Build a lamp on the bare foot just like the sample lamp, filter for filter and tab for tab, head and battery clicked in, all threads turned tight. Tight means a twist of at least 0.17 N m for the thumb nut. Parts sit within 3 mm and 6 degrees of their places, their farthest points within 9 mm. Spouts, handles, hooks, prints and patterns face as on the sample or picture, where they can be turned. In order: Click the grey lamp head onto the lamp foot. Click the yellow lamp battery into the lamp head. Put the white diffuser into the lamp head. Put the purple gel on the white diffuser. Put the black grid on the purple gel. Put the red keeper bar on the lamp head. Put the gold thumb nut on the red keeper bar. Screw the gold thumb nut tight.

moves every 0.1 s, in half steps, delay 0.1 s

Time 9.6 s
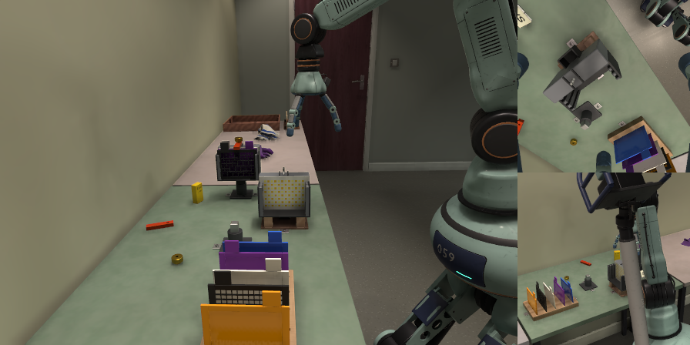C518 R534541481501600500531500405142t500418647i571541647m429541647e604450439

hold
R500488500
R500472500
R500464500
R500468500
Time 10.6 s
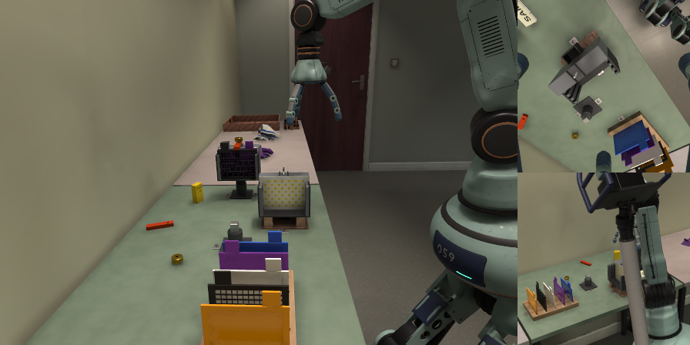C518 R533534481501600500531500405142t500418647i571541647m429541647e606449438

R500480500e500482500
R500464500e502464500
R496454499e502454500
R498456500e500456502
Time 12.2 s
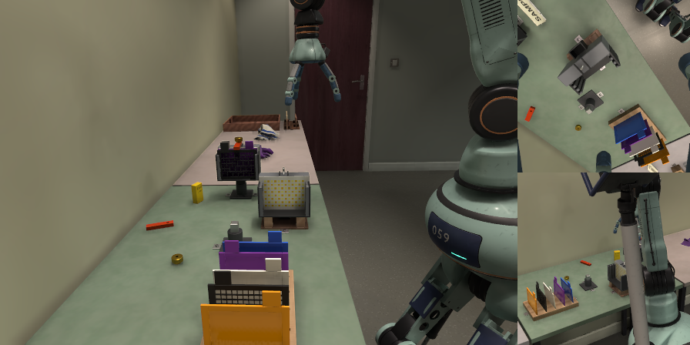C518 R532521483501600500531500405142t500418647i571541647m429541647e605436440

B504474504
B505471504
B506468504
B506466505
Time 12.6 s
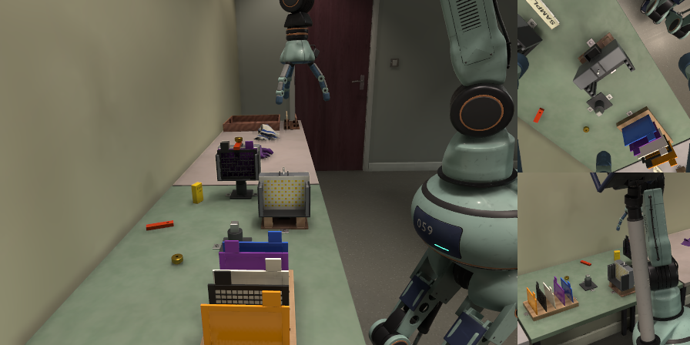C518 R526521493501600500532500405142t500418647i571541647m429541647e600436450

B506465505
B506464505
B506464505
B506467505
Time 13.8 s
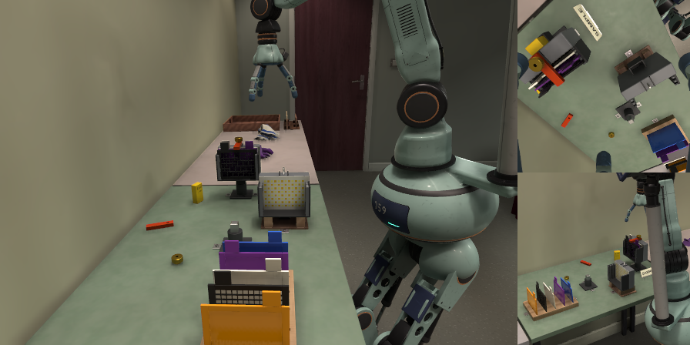C518 R507521520501600500535500406142t500418647i571541647m429541647e582436480

B500499500
B501497501
B501496501
B501495501
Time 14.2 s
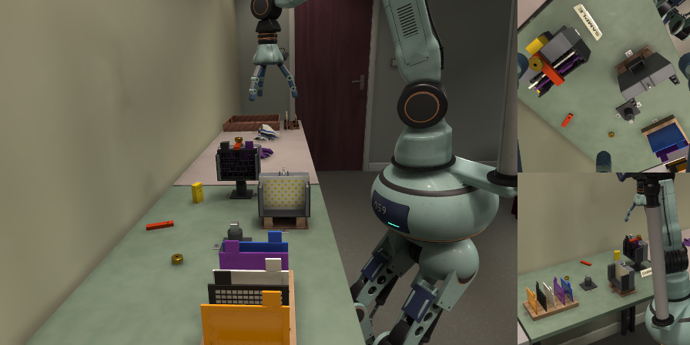C518 R507521520501600500536500407142t500418647i571541647m429541647e582436481

B501495500
B501494501
B501493501
B501492501
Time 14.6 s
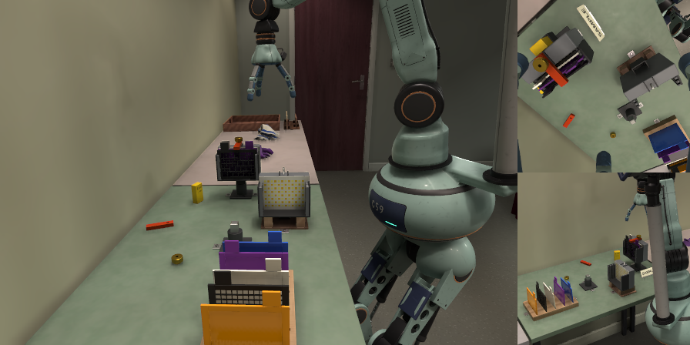C518 R506521522501600500536500407142t500418647i571541647m429541647e580436483

B501492501
B501492501
B502491501
B502491501
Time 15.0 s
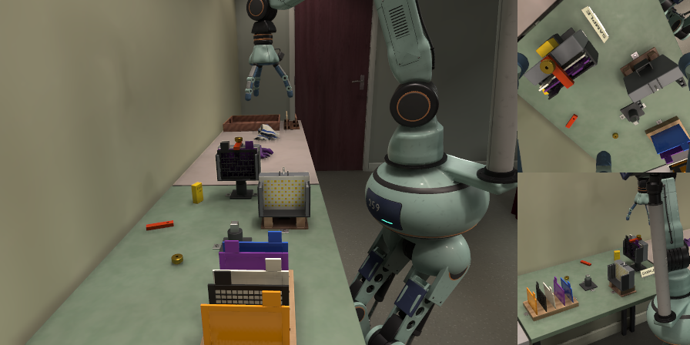C518 R504521525501600500536500407142t500418647i571541647m429541647e579436486

B502490502
B502490502
B502490501
B501490501
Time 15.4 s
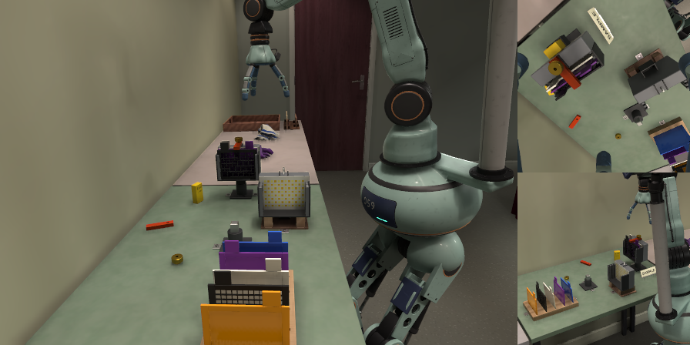C518 R501521528501600500537500407142t500418647i571541647m429541647e576436489

B501489502
B502489502
B502490501
B502490501
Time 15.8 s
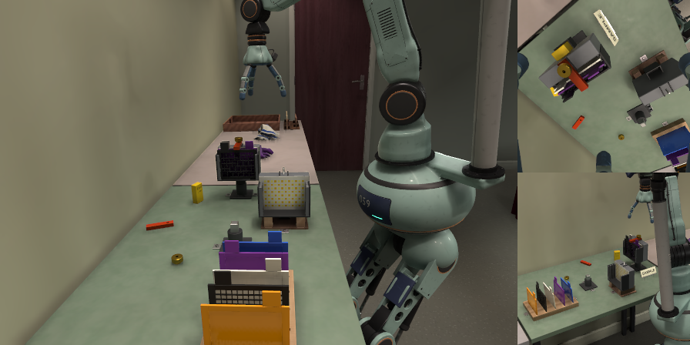C518 R499521532501600500537500407142t500418647i571541647m429541647e574436493

B502490501
B502490502
B501490502
B501491501
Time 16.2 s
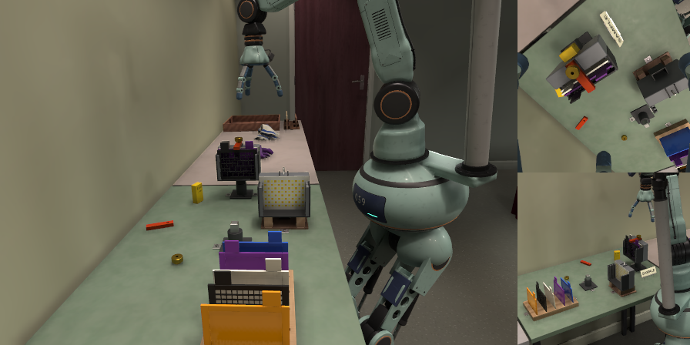C518 R496521535501600500537500407142t500418647i571541647m429541647e572436497

B501492501
B502493501
B502494501
B501494501
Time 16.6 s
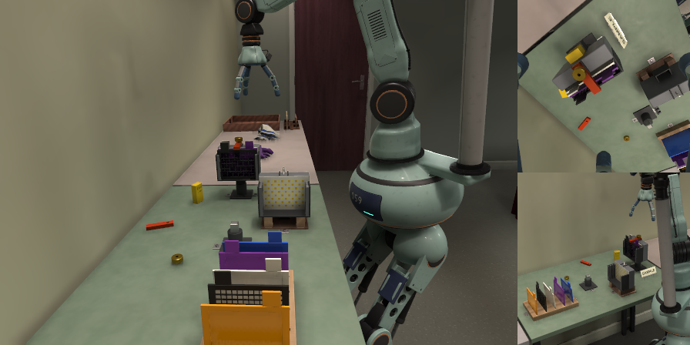C518 R494521538501600500538500407142t500418647i571541647m429541647e570436500

B500494501
B501495500
B501497500
B501498500
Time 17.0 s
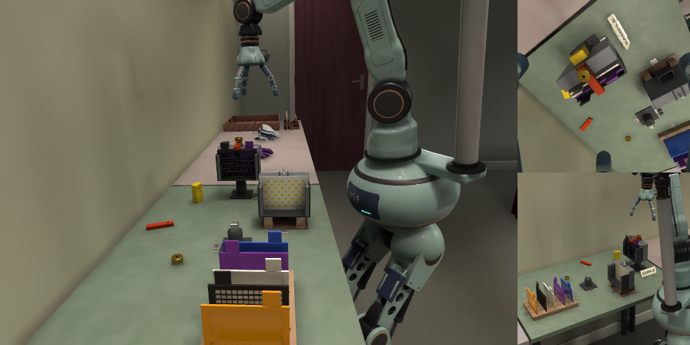C518 R493521540501600500538500407142t500418647i571541647m429541647e568436502

B500498501
hold
hold
hold
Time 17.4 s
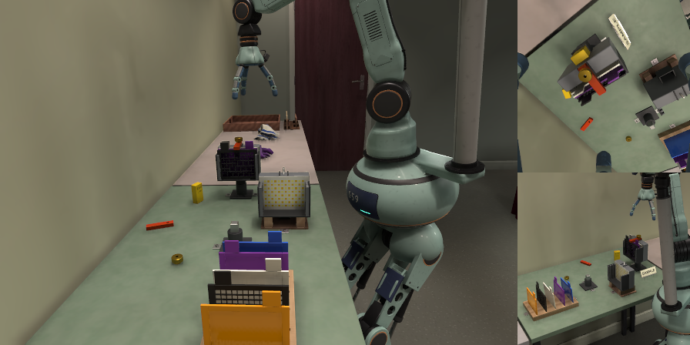C518 R493521540501600500538500407142t500418647i571541647m429541647e568436503

hold
hold
hold
hold
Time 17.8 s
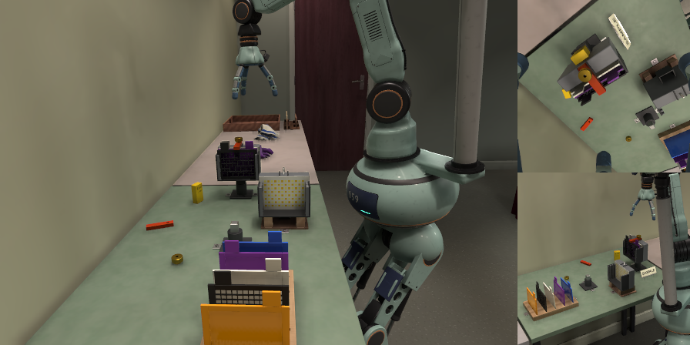C518 R493521540501600500538500407142t500418647i571541647m429541647e568436503

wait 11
R501500496t500501500i499500500m501500500
R508502481t500512500i490494500m510494500
R518506461
R531514431500504500500t500511499i491495499m509495499
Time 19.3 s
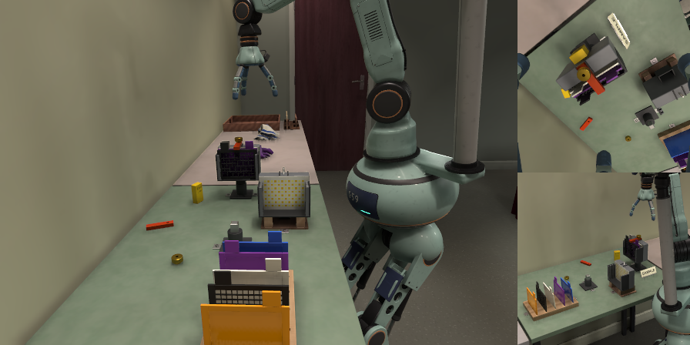C518 R493521538501600500538500407142t500421647i568539647m432539647e569436502

R542522406500508500500t500507499i491495499m509495499
R546530395500512500500t500506500i490495500m510495500
R549538391498518500500t500505500i490494500m510494500
R549548393498526500500t500506500i489494500m511494500
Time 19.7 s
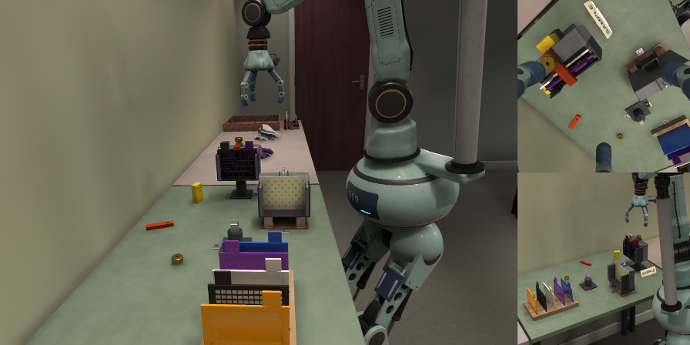C518 R501526520501600501533501406113t500434646i555532646m445532646e580433496

R546556399498530500500t500507500i490494500m510494500
R541568402498534500500t500508500i490494500m510494500
R537578411496534499500t500508500i490494500m510494500
R530590428496530499500t500508500i490494500m510494500
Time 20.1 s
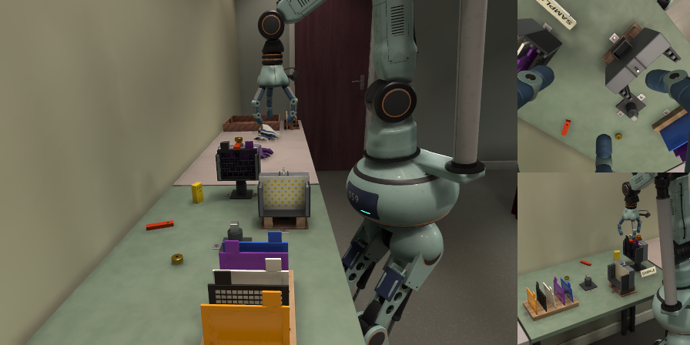C518 R511538497500600501512501401089t500442647i543525647m457525647e587432495

R522594449498522500500t500509500i496497500m504497500
R514586468498514500500t500510500i496497500m504497500
R505572485t500512500i497498500m503498500
R501552494500502502500t500503500i494497499m506497499
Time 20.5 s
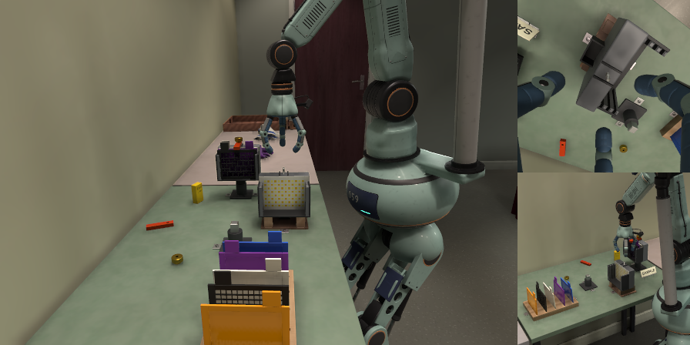C518 R516558485501600501495501400070t500453647i535520647m465520647e578434494

R502534498500502500500t500512497i481489494m519489494
R502516500t500504499i496498499m504498499
R500504500t500515497i487493496m513493496
Rt500498502i510506503m490506503
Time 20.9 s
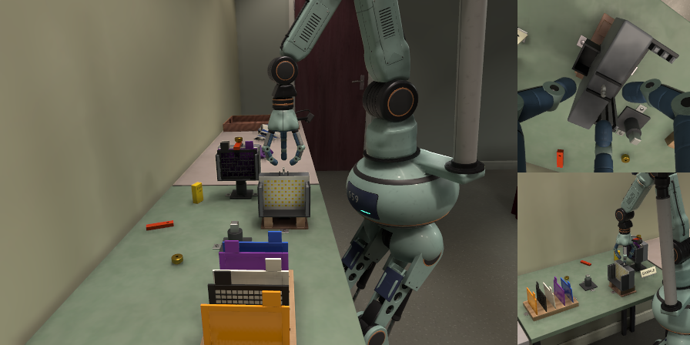C518 R517566484501600500493500400043t500464645i523513644m477513644e571436493

hold
hold
hold
R498518491
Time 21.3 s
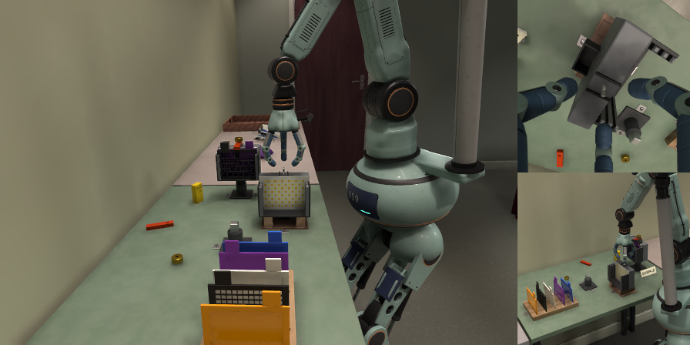C518 R517566484501600500493500400056t500463647i531518646m469518646e571435493

R497536483
R497548485500498502500
R499552494
R500544498
